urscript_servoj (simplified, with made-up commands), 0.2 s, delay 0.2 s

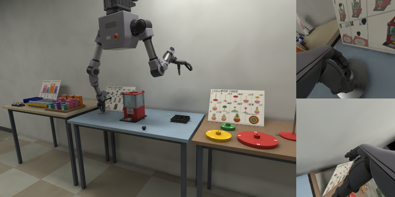R joints 5 12 122 146 92 -150, 480 -353 434, 5 -39 -92, 70 -64 30, 96, tips 15 -12 123, 26 105 124, 5 106 125, -16 106 122, -40 102 103. L joints -22 15 47 -59 -26 130, 148 482 26, 0 0 -100, -36 -93 0, 47, tips 15 -15 125, 23 -78 125, 5 -78 125, -11 -40 66, -27 -38 60. Torso joints 775. Base. Camera -1077 -1075 524, 78 59 -20, 59 -80 -4
right: servoj([0.0880, 0.2092, 2.1295, 2.5499, 1.6065, -2.6186])
right: rq_move(0)
right: set_thumb([0.015, -0.012, 0.123])
right: set_index([0.026, 0.105, 0.124])
right: set_middle([0.005, 0.106, 0.125])
right: set_ring([-0.016, 0.106, 0.122])
right: set_little([-0.040, 0.102, 0.103])
left: servoj([-0.3923, 0.2547, 0.8238, -1.0314, -0.4600, 2.2746])
left: rq_move(129)
left: set_thumb([0.015, -0.015, 0.125])
left: set_index([0.023, -0.078, 0.125])
left: set_middle([0.005, -0.078, 0.125])
left: set_ring([-0.011, -0.040, 0.066])
left: set_little([-0.027, -0.038, 0.060])
set_torso([0.775])
set_base([0.000, 0.000, 0.0000])

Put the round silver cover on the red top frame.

right: servoj([0.0884, 0.2100, 2.1301, 2.5505, 1.6076, -2.6189])
left: servoj([-0.3916, 0.2550, 0.8194, -1.0421, -0.4581, 2.2825])
left: rq_move(159)
left: set_thumb([0.015, -0.022, 0.125])
left: set_index([0.023, -0.073, 0.125])
left: set_middle([0.005, -0.073, 0.125])
set_base([0.000, 0.000, -0.0001])
